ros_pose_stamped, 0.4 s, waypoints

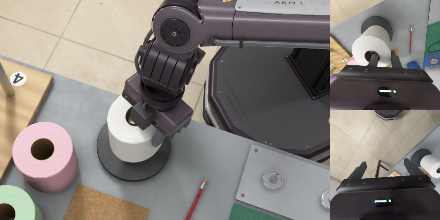R 503 -93 277, 0 0 -100, 0 100 0, 110. L 613 221 156, 15 5 -99, -34 94 -1, 33. Camera 769 536 1020, -21 -36 -91, -90 43 4
right_pose: {position: {x: 0.5032, y: -0.0929, z: 0.2771}, orientation: {x: 0.000, y: -1.000, z: 0.001, w: 0.001}}
right_gripper: {position: 0.1100}
left_pose: {position: {x: 0.6126, y: 0.2209, z: 0.1563}, orientation: {x: -0.172, y: 0.982, z: 0.010, w: 0.080}}
left_gripper: {position: 0.0329}

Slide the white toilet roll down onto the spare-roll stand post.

right_pose: {position: {x: 0.5034, y: -0.0927, z: 0.2775}, orientation: {x: 0.000, y: -1.000, z: 0.000, w: 0.000}}
left_pose: {position: {x: 0.6124, y: 0.2213, z: 0.1005}, orientation: {x: -0.173, y: 0.982, z: 0.010, w: 0.080}}
left_gripper: {position: 0.0290}
